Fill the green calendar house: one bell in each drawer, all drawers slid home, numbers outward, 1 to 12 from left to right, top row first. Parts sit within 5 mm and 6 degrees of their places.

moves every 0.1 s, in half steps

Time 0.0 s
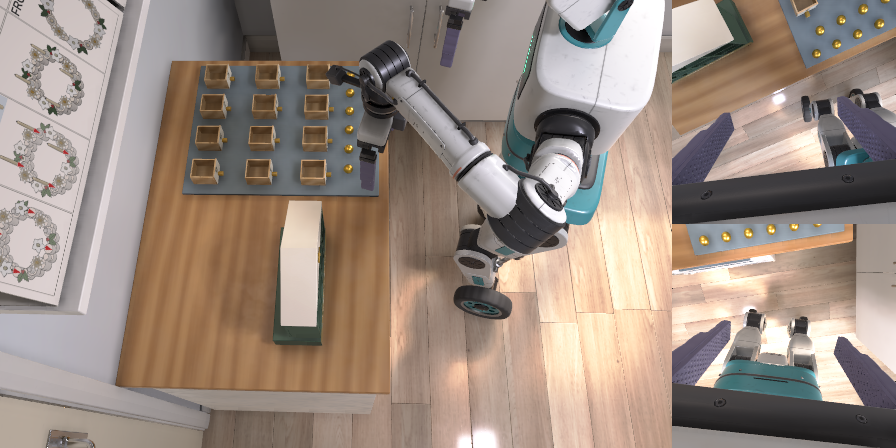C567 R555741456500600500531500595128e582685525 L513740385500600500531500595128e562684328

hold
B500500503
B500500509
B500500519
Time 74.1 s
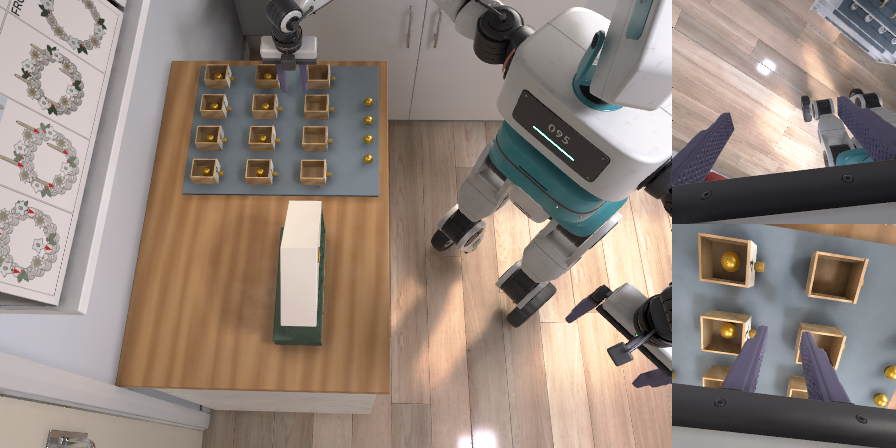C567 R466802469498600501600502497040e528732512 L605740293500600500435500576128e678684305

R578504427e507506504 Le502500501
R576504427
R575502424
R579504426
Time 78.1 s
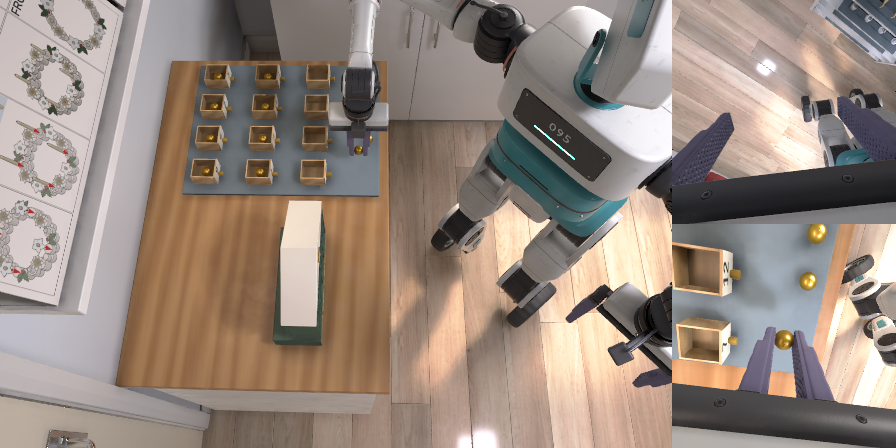C567 R502803423500600500600500497021e514733497 L605741293500600500435500576128e679683304

R404500473e471500458
R404500473499498502500e471498456
R412504474e473498456
R433510480
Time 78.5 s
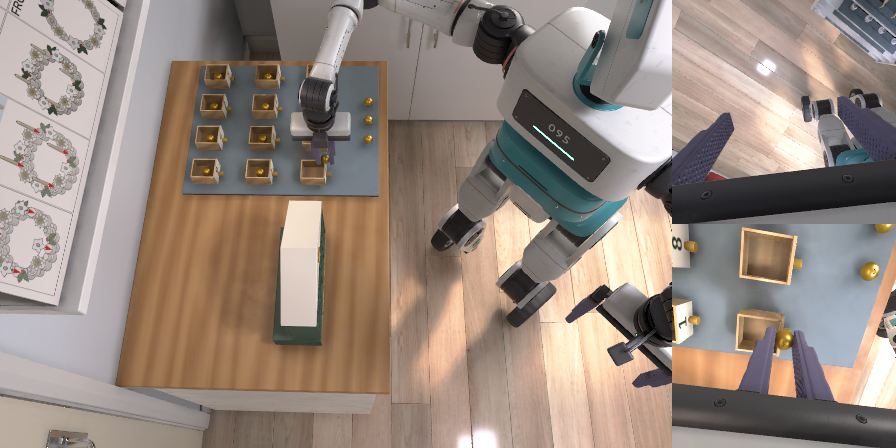C567 R482803418502600500600499498021e508733488 L605740293500600500435500576128e678683305

R456512487
R478510496
hold
R500500500499500502500
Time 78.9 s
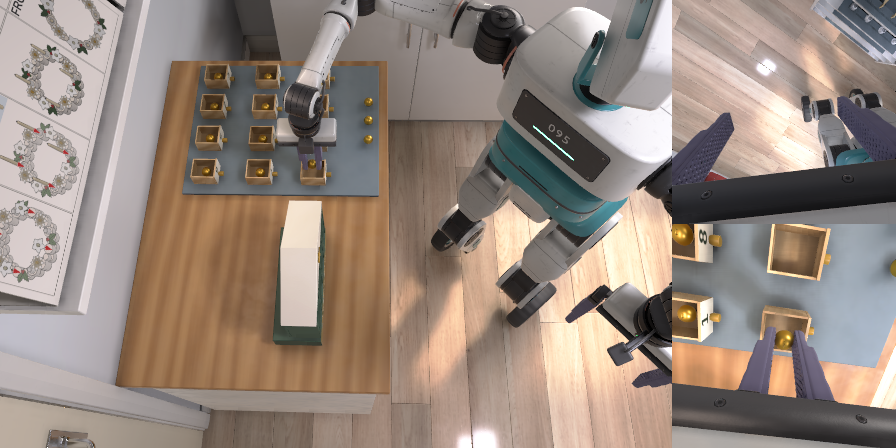C567 R476805416501600500600499498021e506734484 L605740293500600500435500576128e678683305

hold
R500502500
R500516500
R500532500
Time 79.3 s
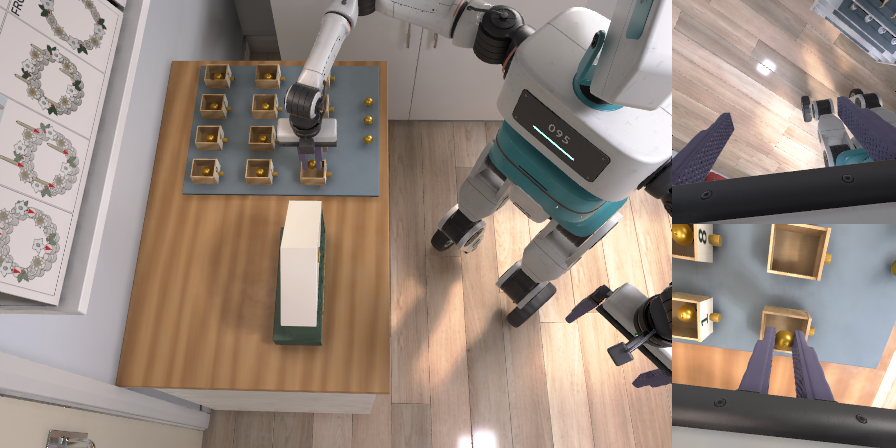C567 R476805416500600500600500498021e506734485 L605740293500600500435500576128e678683305

R502540501
R500540500
R500536500500502500500
R500526500500502500510
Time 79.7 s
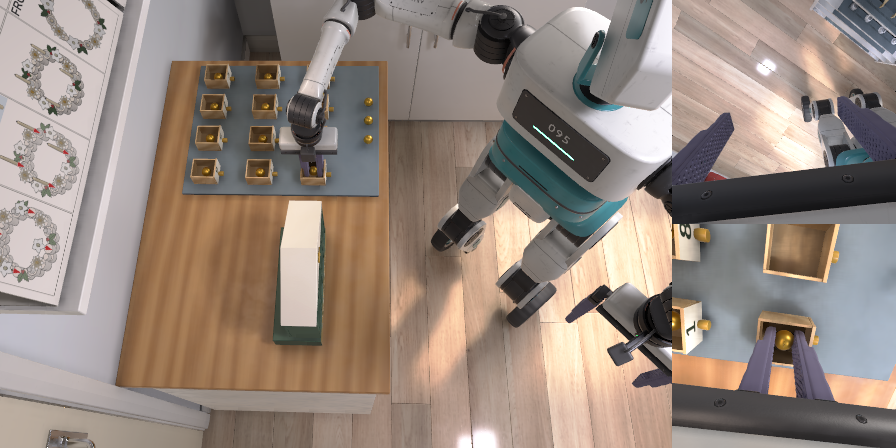C567 R476815416500600500600500497021e506736484 L605740293500600500435500576128e678683305

R500514500500500500506
hold
hold
hold
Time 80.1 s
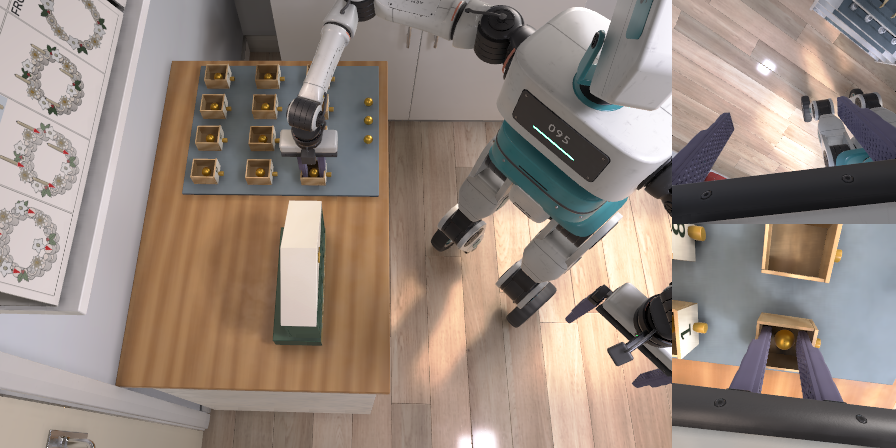C567 R476817416500600500600500497031e506737484 L605740293500600500435500576128e678683305

hold
hold
hold
R500480500
R500458500
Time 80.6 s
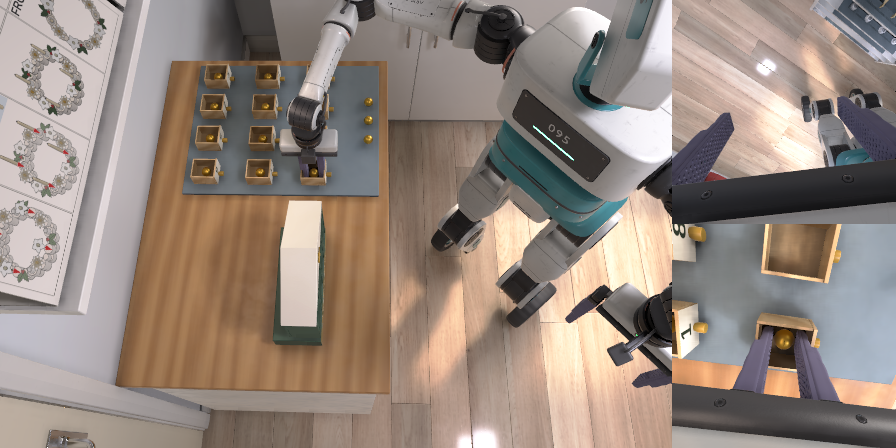C567 R476816416500600500600500497027e506736484 L605740293500600500435500576128e678683305

R504438501
R508432507
R524452518
R541480529500500500513
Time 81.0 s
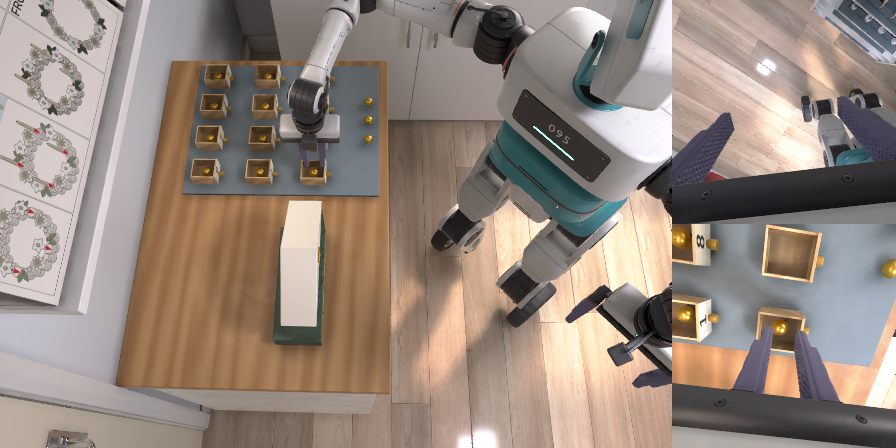C567 R478803417500600500600500497027e508733487 L605740293500600500435500576128e678683305

R560496543
R576504554
R583506558
R583506558
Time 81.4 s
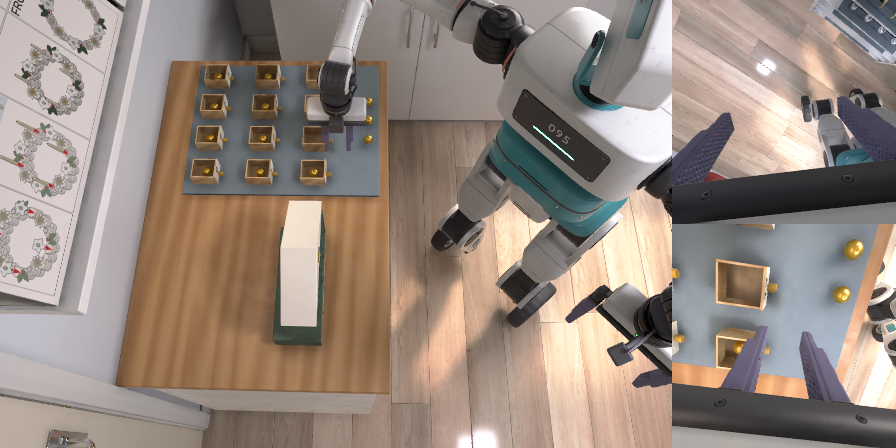C567 R494802429499600500600501497040e517733501 L605740293500600500435500576128e678683305

R581510556
R576514552
R554520537
R529524521
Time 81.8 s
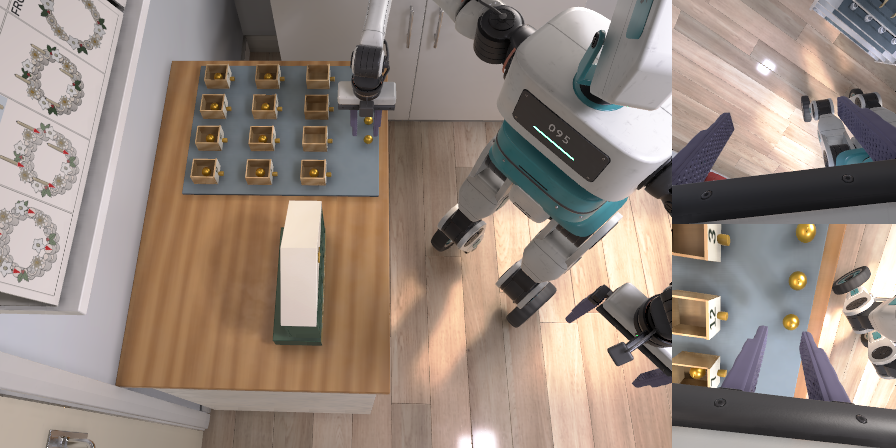C567 R510805439499600500600501497040e528732512 L605740293500600500435500576128e678683305

R512518508
hold
hold
hold
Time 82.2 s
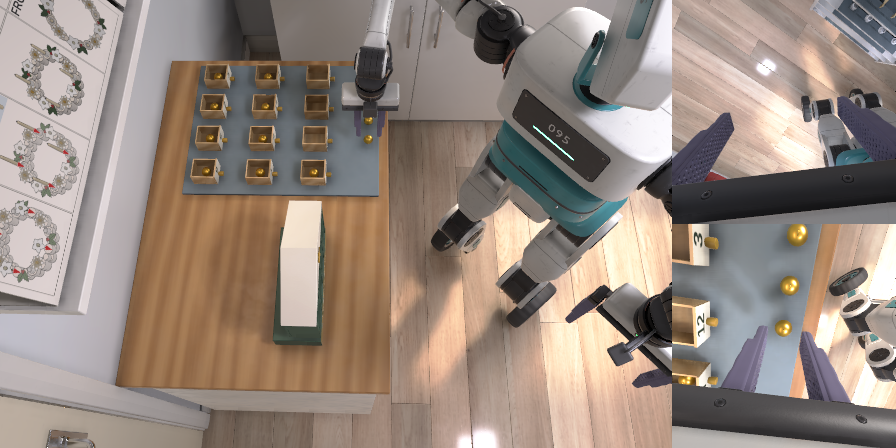C567 R511807440500600500600500497040e529732513 L605740293500600500435500576128e678683305

R498512499
R500526500
R500534500
R500536500
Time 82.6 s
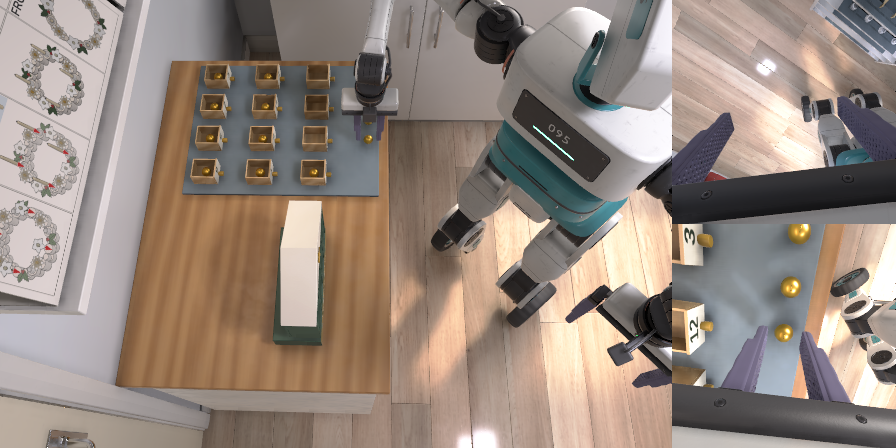C567 R511812440500600500600500497040e528732512 L605740293500600500435500576128e678683305

R500532500
R500524500
R500514500
hold
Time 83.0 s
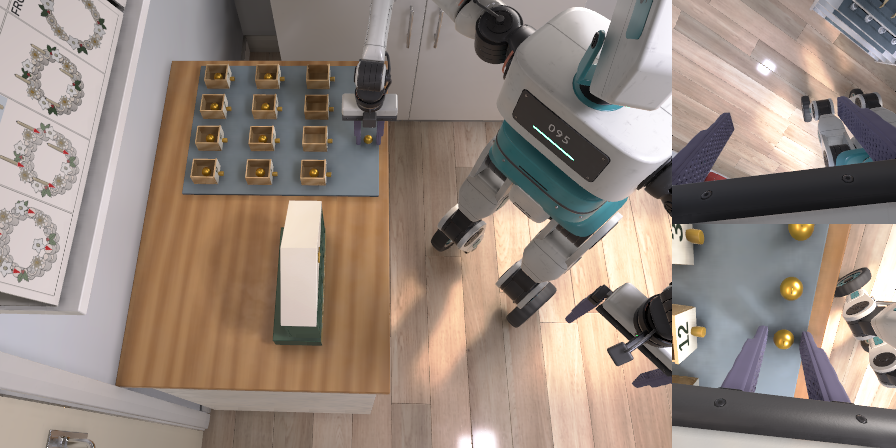C567 R511818440500600500600500497040e527733512 L605740293500600500435500576128e678683305

hold
R500498500500500500460
hold
hold
hold
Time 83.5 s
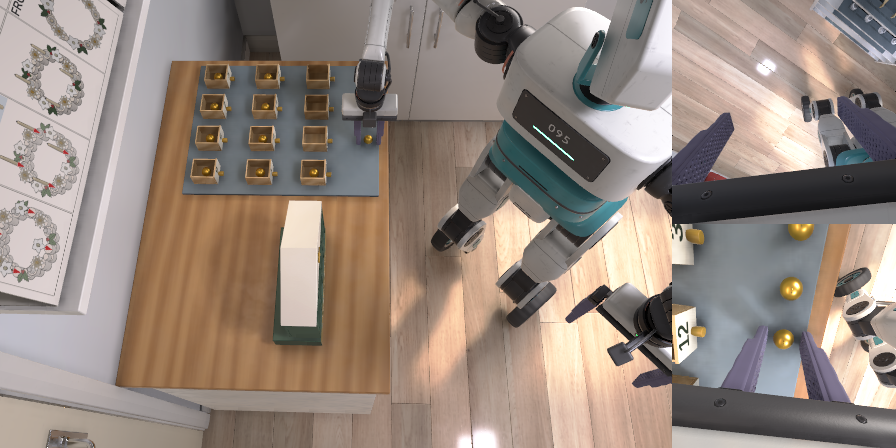C567 R511818440500600500600500497040e528733512 L605740293500600500435500576128e678683305

hold
hold
hold
hold
R500482500
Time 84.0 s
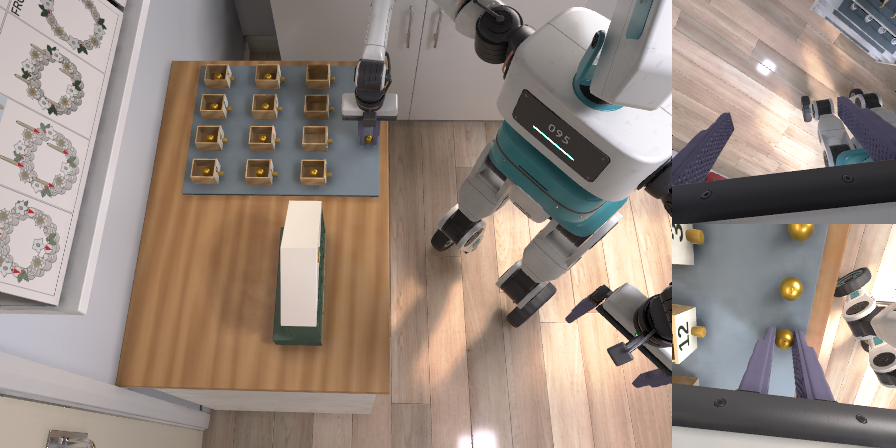C567 R511817440500600500600500497021e528733512 L605740293500600500435500576128e678683305

R498460499
R496442501e508502507
R487434500e503504503
R463450499e492502493
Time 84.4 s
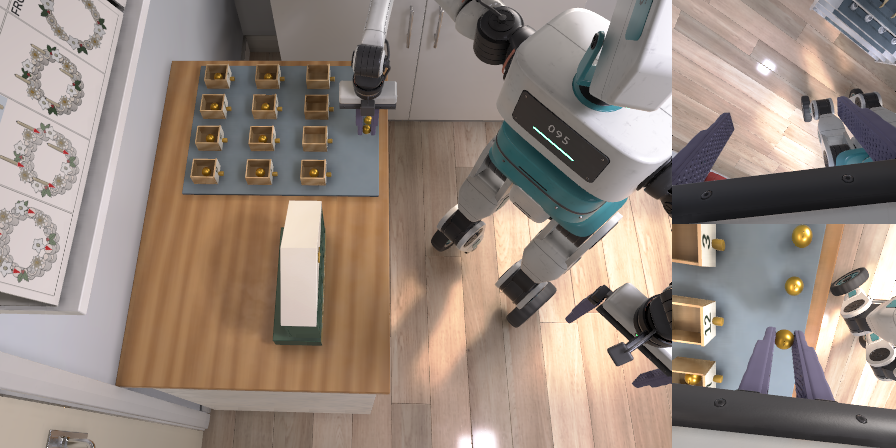C567 R510806441500600500600500497021e529733513 L605740293500600500435500576128e678684305

R435476499e482500484
R415494499
R404498498
R404502500
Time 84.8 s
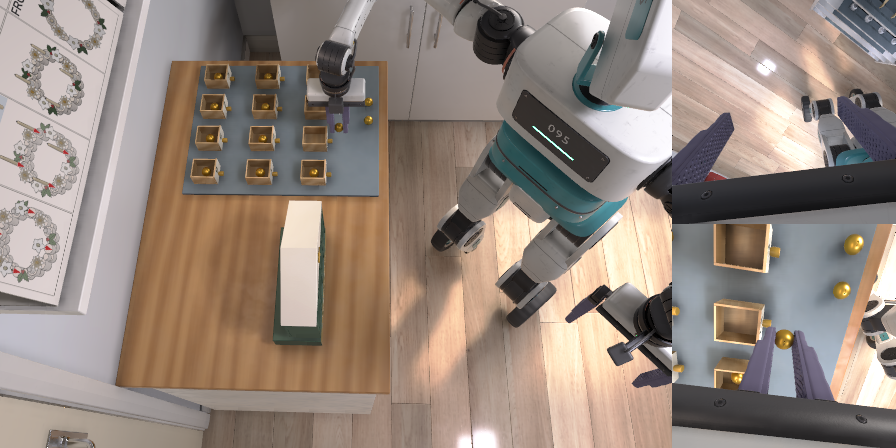C567 R490803440501600500600499497021e524733508 L605740293500600500435500576128e678684305

R410504500
R431510500
R456514499
R479508500
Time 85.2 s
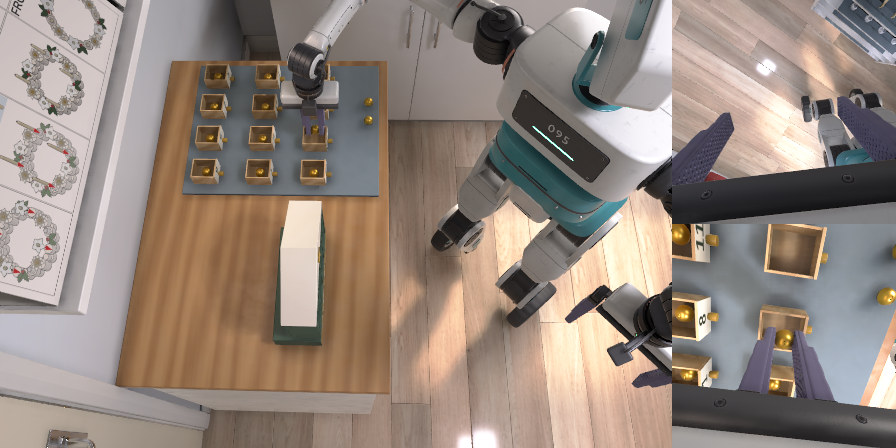C567 R477805440501600500600499497021e518734503 L605740293500600500435500576128e678684305

hold
R500500500
hold
R500504500
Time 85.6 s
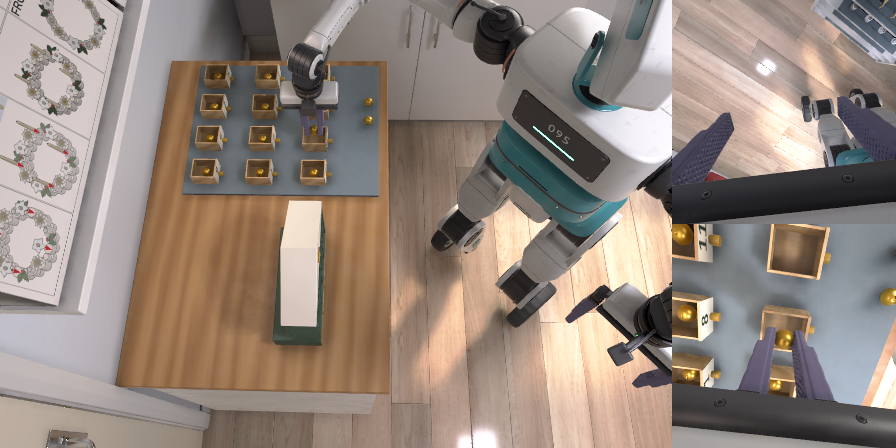C567 R477805440500600500600500497021e518734503 L605740293500600500435500576128e678684305

R500516500
R500530500
R502540501
R502542501
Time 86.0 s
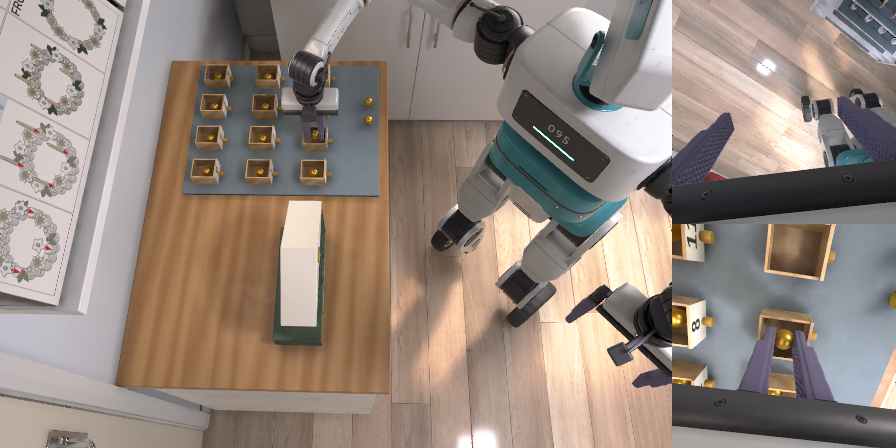C567 R477812440500600500600500497021e518735502 L605740293500600500435500576128e678684305

R500536500
R500526500500500500510
R500514500500500500506
hold
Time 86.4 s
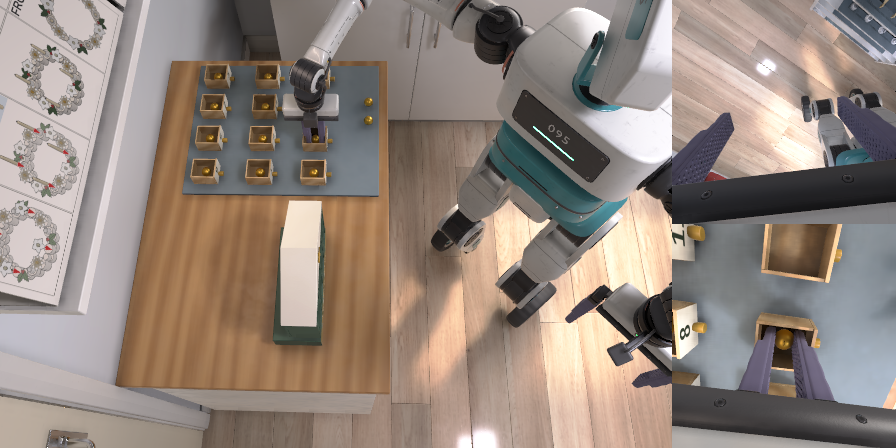C567 R477817440500600500600500497029e517735502 L605740293500600500435500576128e678684305

hold
hold
hold
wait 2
R500482500
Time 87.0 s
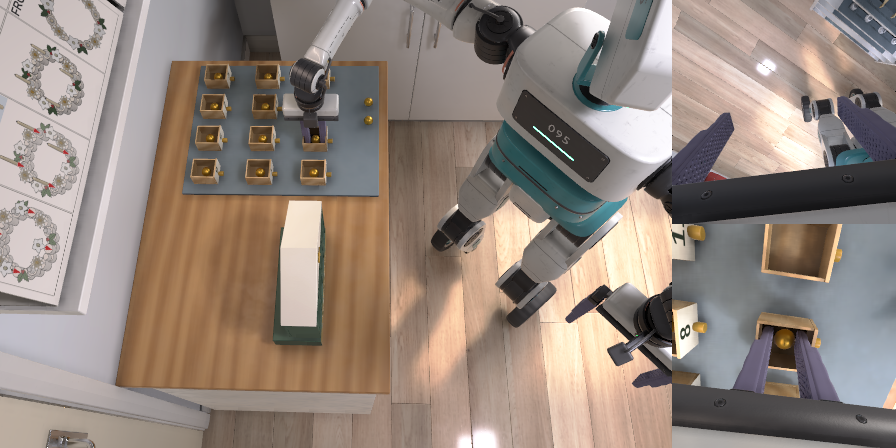C567 R477816440500600500600500497027e517735502 L605740293500600500435500576128e678684305

R500462500
R502442501
R508434502
R520450508
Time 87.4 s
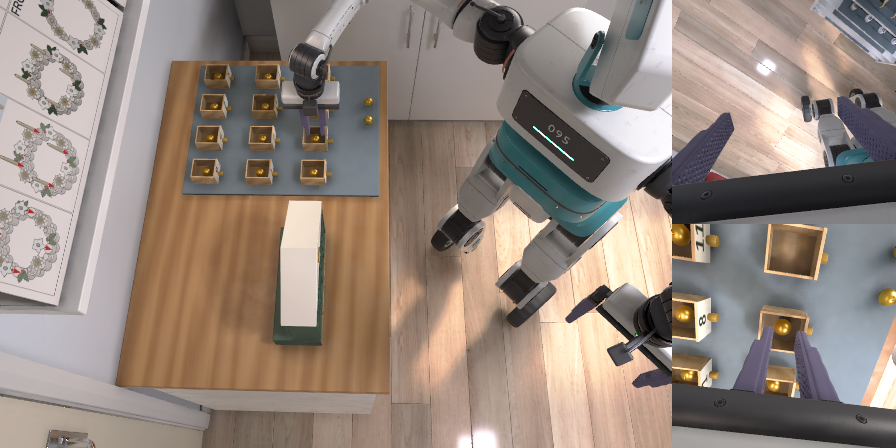C567 R478804441500600500600500497027e519734503 L605740293500600500435500576128e678684305

R537474515500500500513
R557492526
R576502533
R585506536
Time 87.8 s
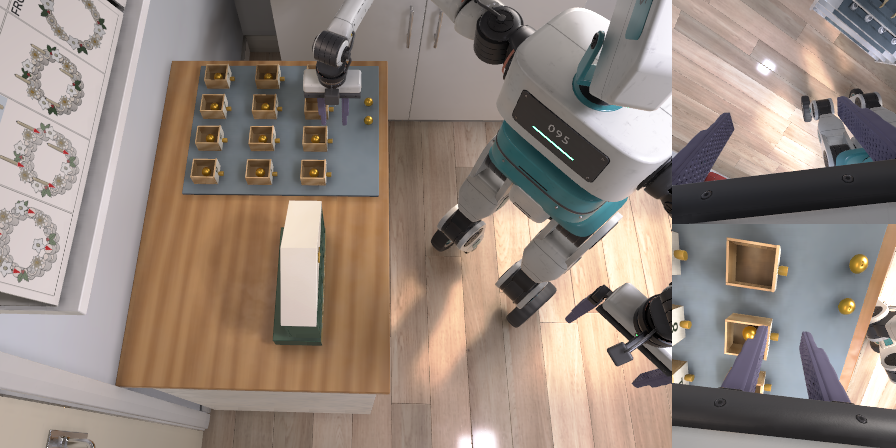C567 R492802447499600500600501497040e527732511 L605740293500600500435500576128e678684305

R587508537
R585510536e566494543
R578514534
R552520522
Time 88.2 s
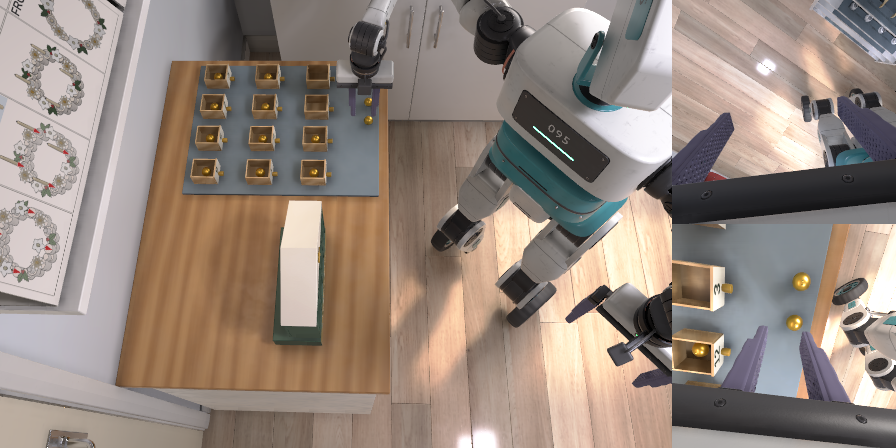C567 R509805454499600500600501497040e542730521 L605740293500600500435500576128e678684305

R528524512
R509516505
hold
R500500500
hold
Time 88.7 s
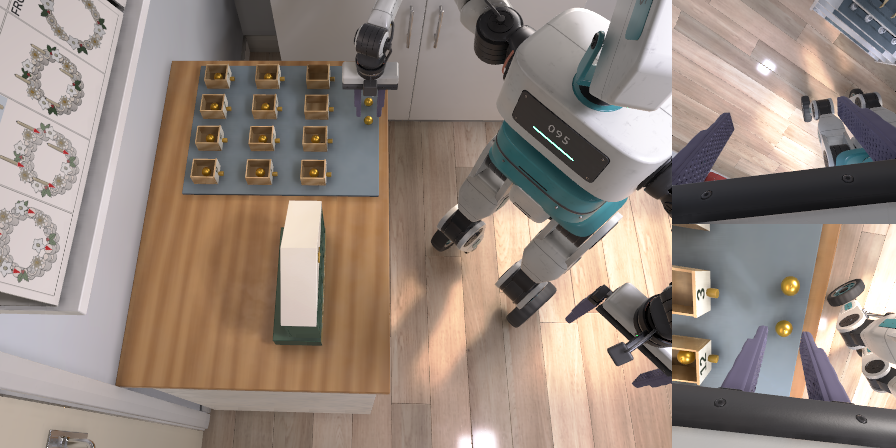C567 R511807455500600500600500497040e544729522 L605740293500600500435500576128e678684305

R500502500
R500512500
R500524500
R500534500
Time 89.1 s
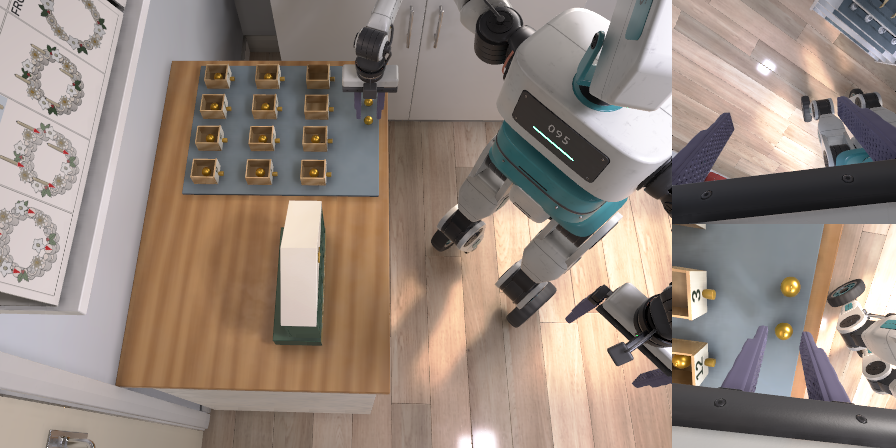C567 R511810455500600500600500497040e544729522 L605740293500600500435500576128e678684305

R501538498
R500532500
R500524500
R500512500
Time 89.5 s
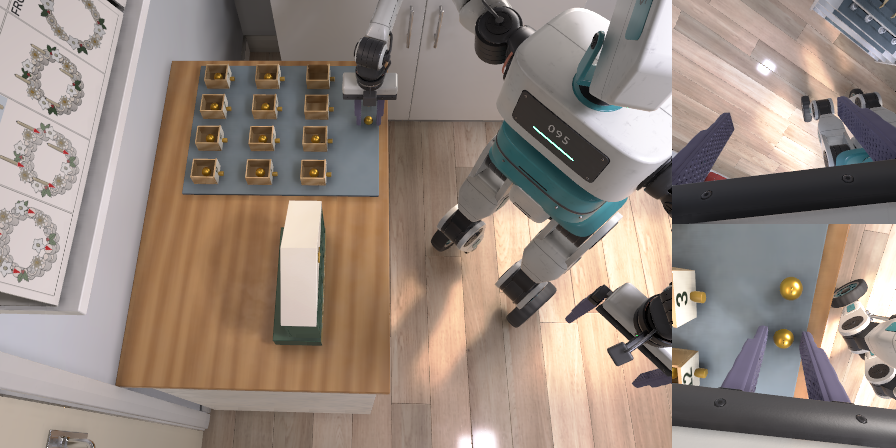C567 R512817455500600500600500497040e542729521 L605740293500600500435500576128e678684305

R500504500
hold
R500500500500500500460
hold
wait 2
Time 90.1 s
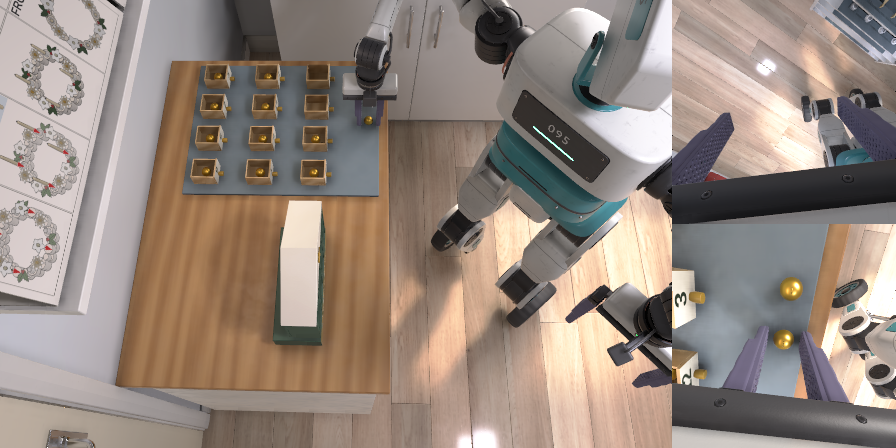C567 R511818455500600500600500497027e542729521 L605740293500600500435500576128e678684305

hold
hold
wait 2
R500480500
R500458500
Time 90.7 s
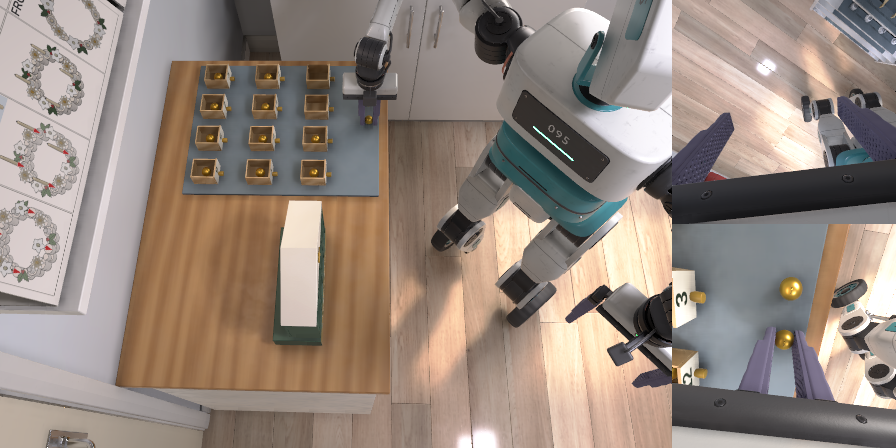C567 R511816455500600500600500497021e542729521 L605740293500600500435500576128e678684305

R496442501e514506508
R486434504e508510502
R461452511
R435478520
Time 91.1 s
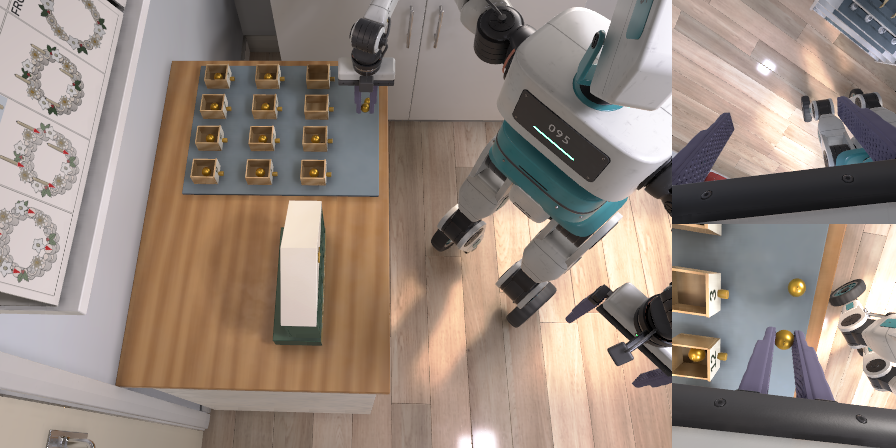C567 R509804456499600500600501497021e544730522 L605740293500600500435500576128e678684305

R415494525
R404500528
R404502528
R411504525
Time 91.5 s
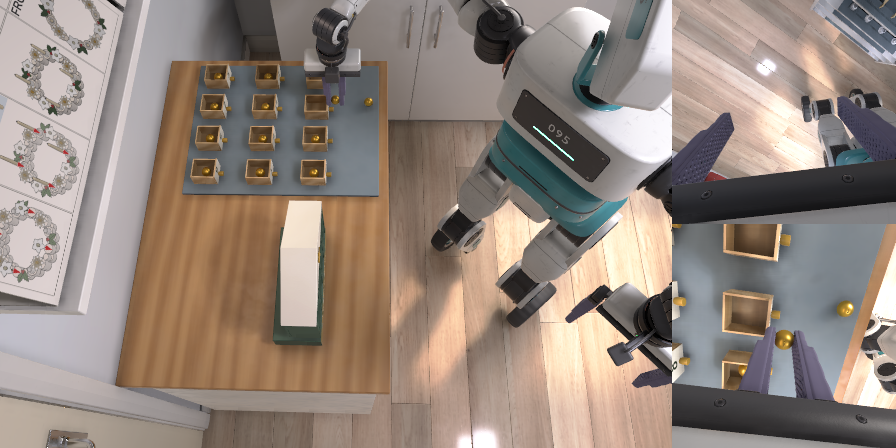C567 R490803461501600499600499497021e537730518 L605740293500600500435500576128e678684305

R434510520
R459512513
R481508507
R495504503
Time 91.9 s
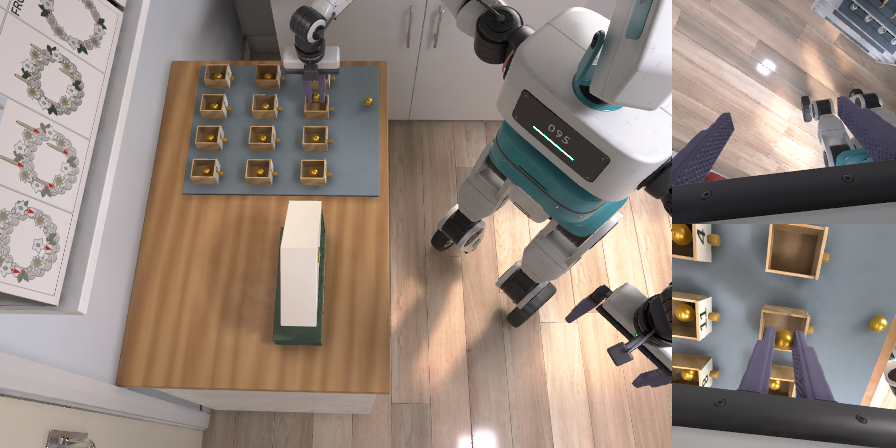C567 R478805465500600500600500497021e533731515 L605740293500600500435500576128e678684305

hold
hold
R500516500
R500532500
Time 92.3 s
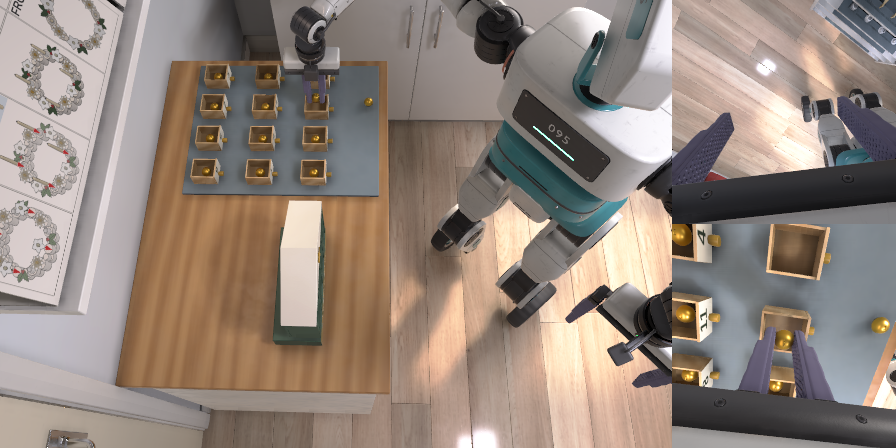C567 R477806465500600500600500497021e533731515 L605740293500600500435500576128e678684305

R500540500
R500540500
R500534500
R500526500500500500510
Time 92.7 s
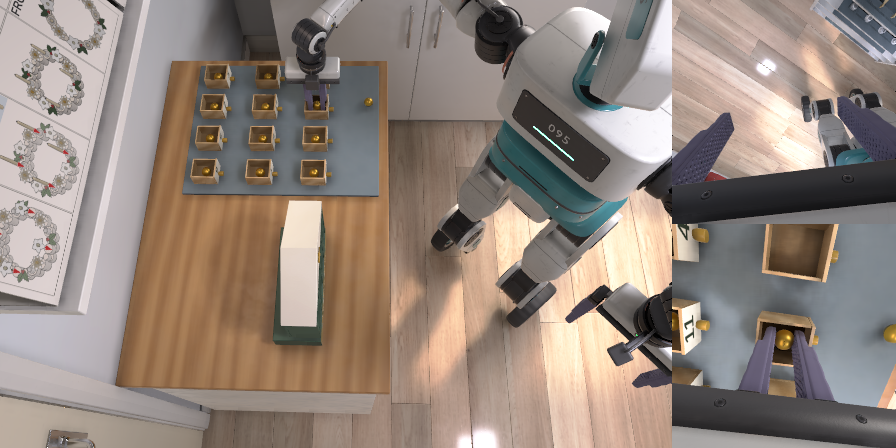C567 R477815465500600500600500497021e531731515 L605740293500600500435500576128e678684305

R500514500500500500506
R500504500
hold
hold
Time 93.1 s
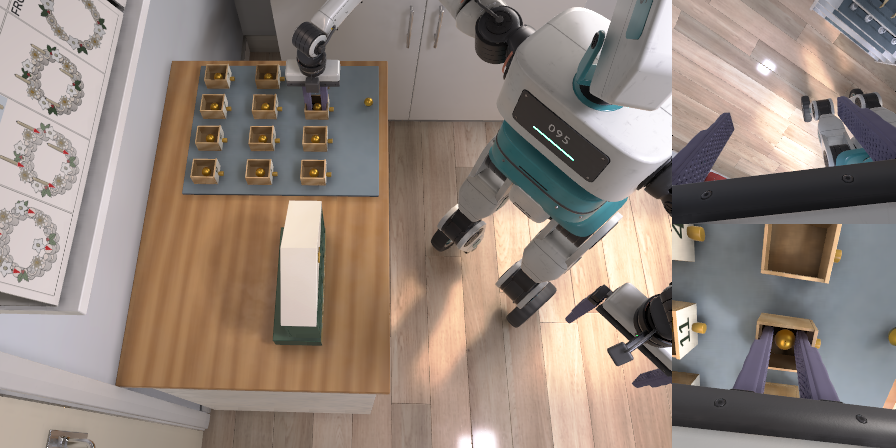C567 R477817465500600500600500497027e531731514 L605740293500600500435500576128e678684305

hold
R500480500
R500458500
R506440502e512504510
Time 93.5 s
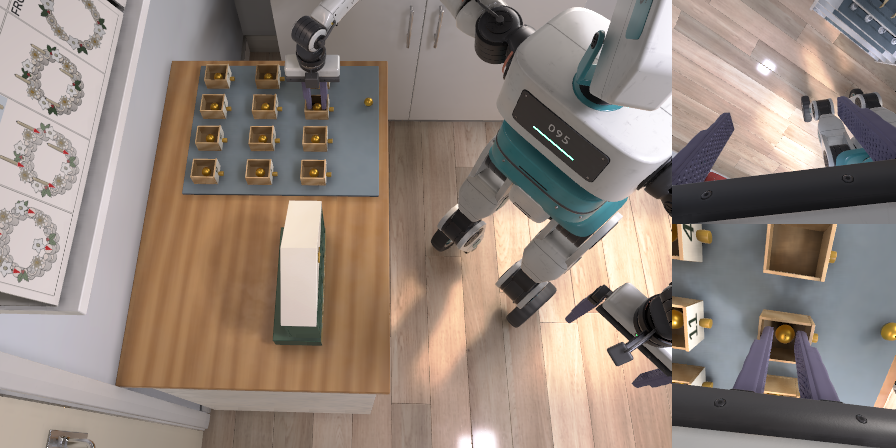C567 R478810465500600500600500497027e532731515 L605740293500600500435500576128e678684305

R514434502e516506511
R540454506
R569480508501500498513
R588498512
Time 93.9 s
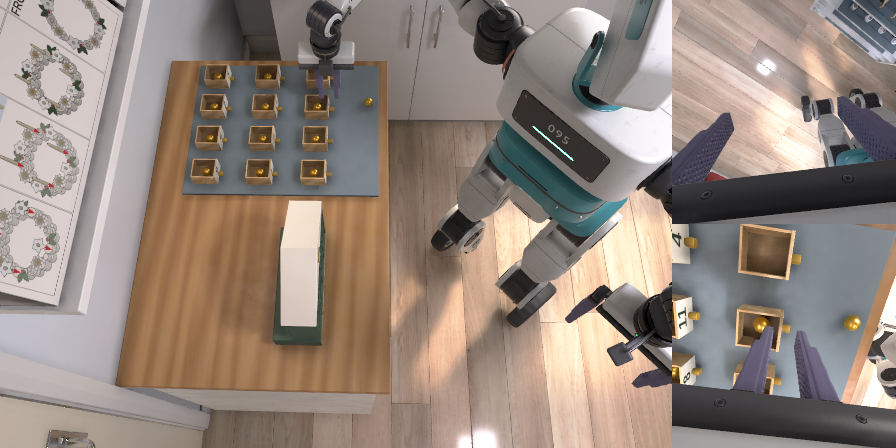C567 R486802466500600500600500497027e539731519 L605740293500600500435500576128e678684305

R597504512
R598510513e576494531
R592514513
R564520509
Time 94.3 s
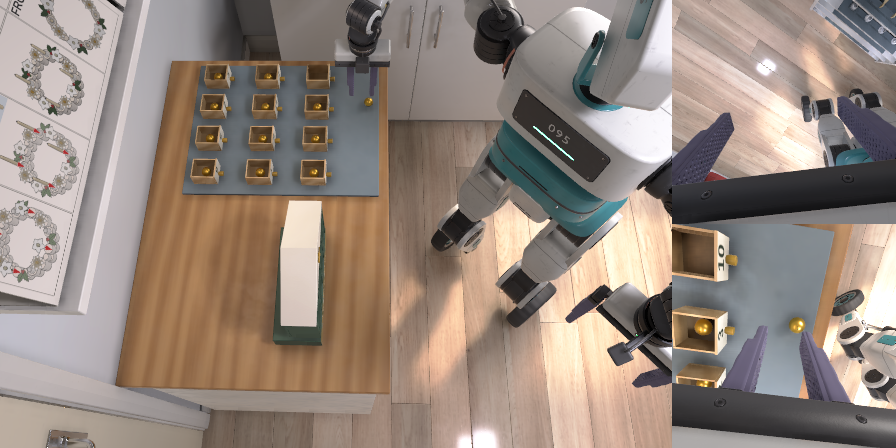C567 R509804469500600500600501497040e555729526 L605740293500600500435500576128e678684305

R536524505
R515516500
R504506501
R502500501500500500500
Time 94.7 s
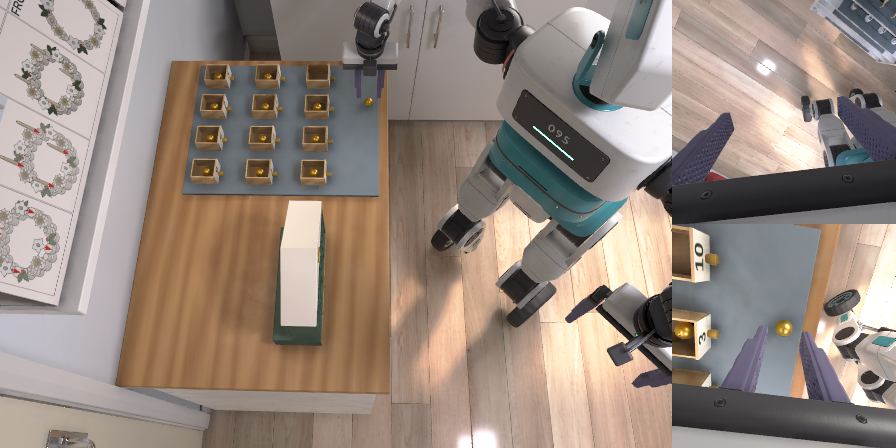C567 R512807469500600500600500497040e559728527 L605740293500600500435500576128e678684305

R500500500
R498502499
R500512500
R500524500
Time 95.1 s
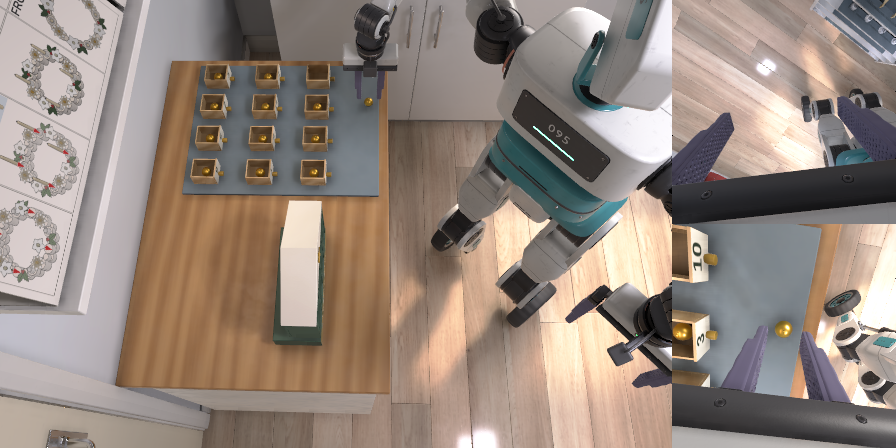C567 R512809469500600500600500497040e559727527 L605740293500600500435500576128e678684305

R500534500
R500538500
R500534500
R500524500
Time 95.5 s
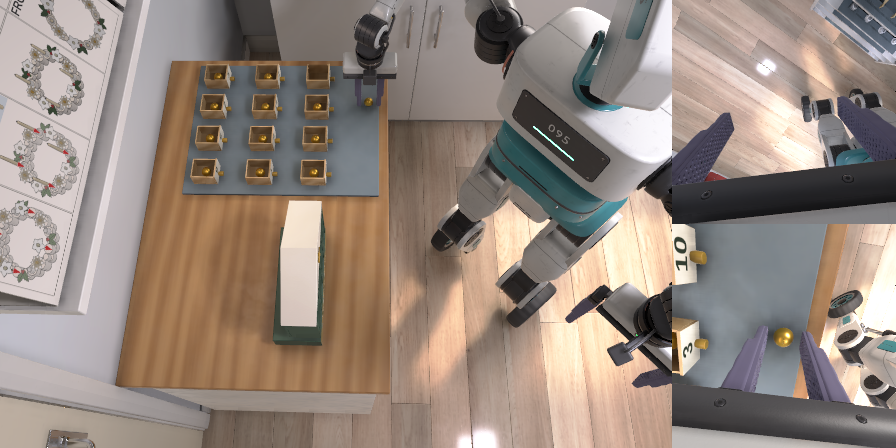C567 R512817469500600500600500497040e556727526 L605740293500600500435500576128e678684305

R500512500
hold
hold
R500500500500500500460
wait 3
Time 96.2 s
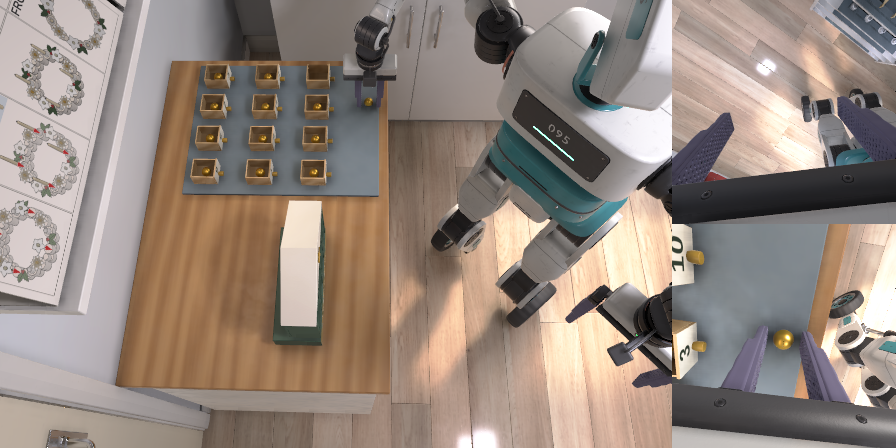C567 R512818469500600500600500497040e555727526 L605740293500600500435500576128e678684305

hold
hold
hold
hold
R500478500e510506503
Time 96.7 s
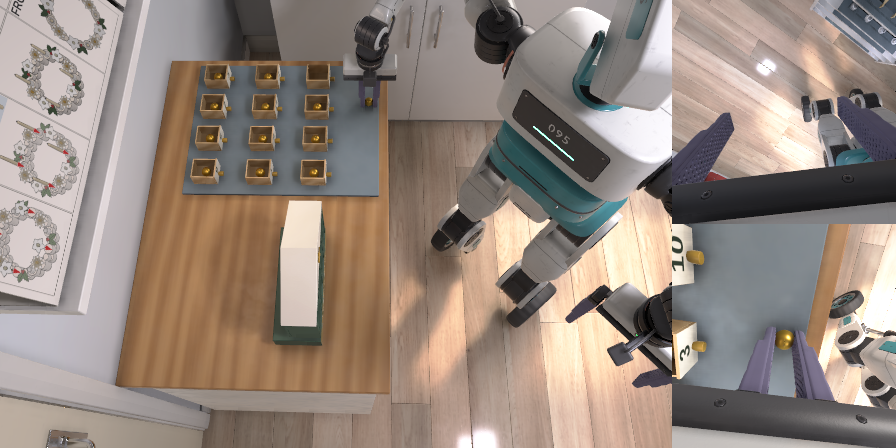C567 R512818469500600500600500497021e555727526 L605740293500600500435500576128e678684305

R498454499e515504505
R494438505e519504506
R484434510
R457454525
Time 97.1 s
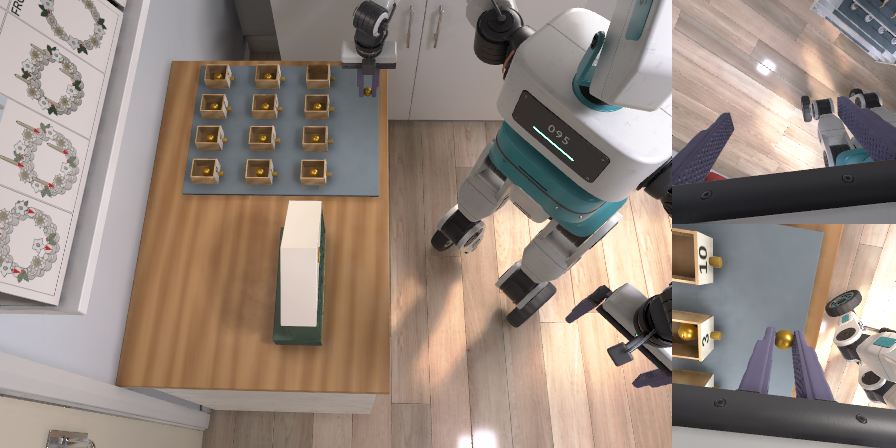C567 R510805470500600500600500497021e559728527 L605741293500600500435500576128e678684305

R432482540
R416498550
R411500555e467512492
R409500554
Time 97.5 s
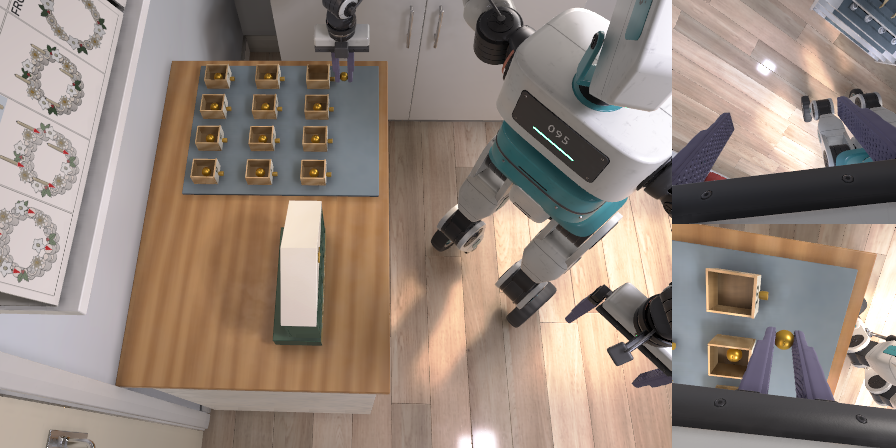C567 R493803480501600500600499497021e553729525 L605740293500600500435500576128e678684305

R414504551
R434510539
R457514525
R479510513
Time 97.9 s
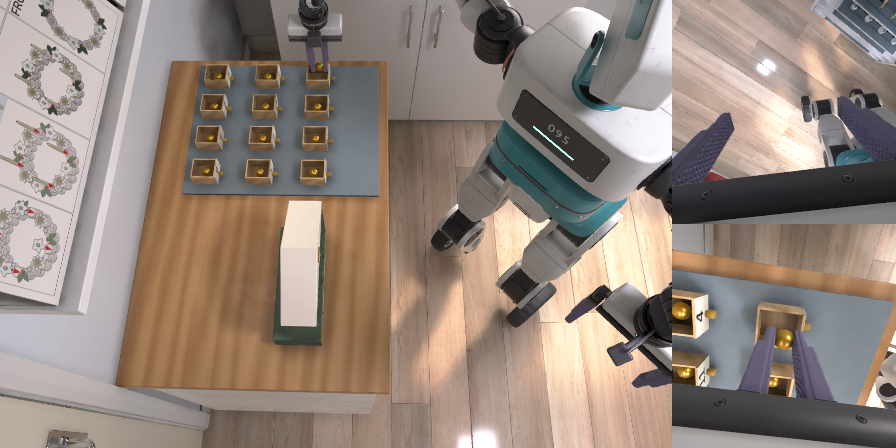C567 R479805489501600500600499497021e545729522 L605740293500600500435500576128e678684305

hold
hold
hold
R500516500
